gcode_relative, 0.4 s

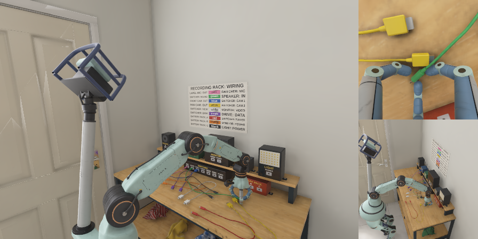R 582 -197 -1, 0 0 -100, 89 46 1, 30, tips 0 -23 132, 20 11 133, -20 11 132. Base. Camera -331 -606 628, 72 68 -15, 68 -73 -5

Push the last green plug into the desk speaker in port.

G91 G1 X0.0 Y0.0 Z0.0 A0.0 B0.0 C0.0 S20.7
M100 (thumb) 0.0 5.2 -0.4
M100 (index) -4.4 -2.1 -0.3
M100 (middle) 4.4 -2.2 -0.5
